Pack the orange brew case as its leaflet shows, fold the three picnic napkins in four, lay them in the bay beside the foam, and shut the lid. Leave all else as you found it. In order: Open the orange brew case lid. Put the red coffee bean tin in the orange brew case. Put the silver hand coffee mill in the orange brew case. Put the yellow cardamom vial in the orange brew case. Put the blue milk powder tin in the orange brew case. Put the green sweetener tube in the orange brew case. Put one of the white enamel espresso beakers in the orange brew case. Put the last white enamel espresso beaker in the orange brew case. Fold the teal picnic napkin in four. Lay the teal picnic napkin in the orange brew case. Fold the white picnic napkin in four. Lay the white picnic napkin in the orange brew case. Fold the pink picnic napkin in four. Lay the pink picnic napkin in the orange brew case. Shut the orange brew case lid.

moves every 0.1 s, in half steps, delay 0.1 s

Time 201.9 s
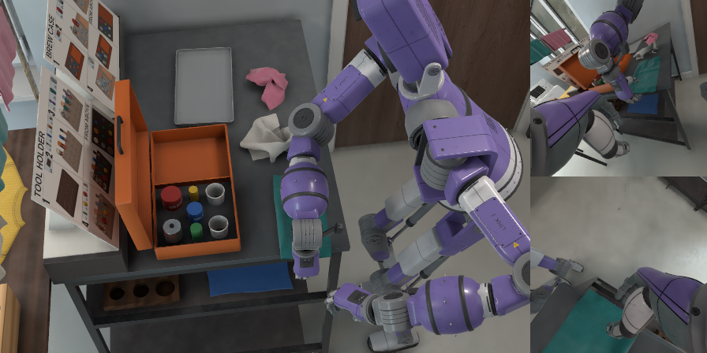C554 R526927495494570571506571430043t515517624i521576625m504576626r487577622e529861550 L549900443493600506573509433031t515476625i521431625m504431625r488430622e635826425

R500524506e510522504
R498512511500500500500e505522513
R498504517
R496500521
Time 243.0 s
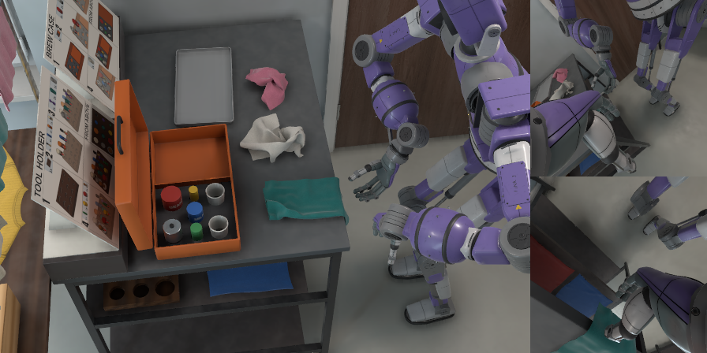C554 R563937558410527465530595497054t515512625i521581626m504582626r488582622e576883640 L577910493497597477496477403081t515501625i521406625m504406625r488405621e630827444

L495514526489530506500
L501516523491530516500
L503516520494530521500
L502516518495530523500
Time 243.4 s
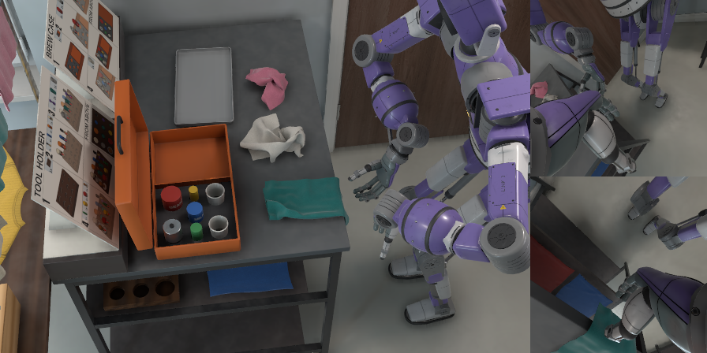C554 R563937558411527465530595497054t515512625i521581626m504582626r488582622e576883640 L576913497483595472478469408081t515501625i521406625m504406625r488405621e624829444

L502516518494530524500e497500500
L502516521494530524500
L501514520494528524500
R500500500 L502516518492528523500
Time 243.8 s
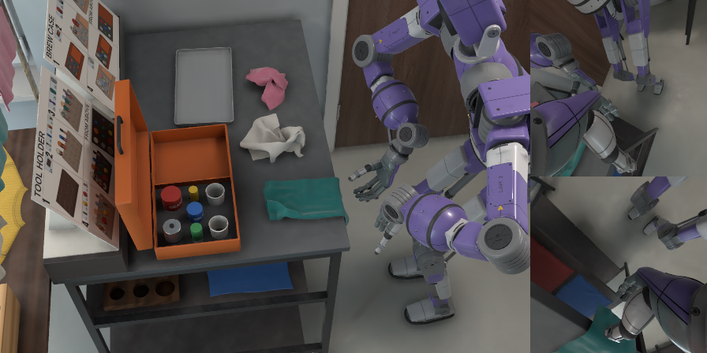C554 R563937558411528465530595497054t515512625i521581626m504582626r488582622e576884640 L575916501461588474465459416081t515501625i521406625m504406625r488405621e624830444

L502518518494528521500
L499518518494528521500
L502518518494530524500
Rt500498500i500503500m500502500r500502500 L502518518494530524500
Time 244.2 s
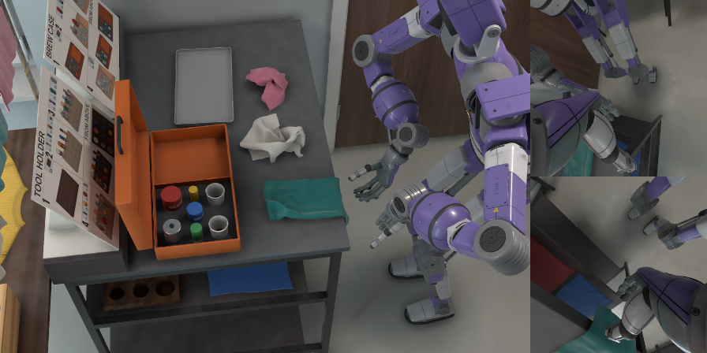C554 R563937558411528465530595497054t515512625i521581626m504582626r488582622e576884640 L574919505443579479456449426081t515501625i521406625m504406625r488405621e623832445

R500502500497500506500t500492500i500508500m500507500r500508500 L501518517492530523500
R501504501498498511500t500487500i500512500m500512500r500512500 L499516518492530523500
R503506503496498516500i500510500 L501518517494530524500
R504504501496498516500 L501518517494530524500
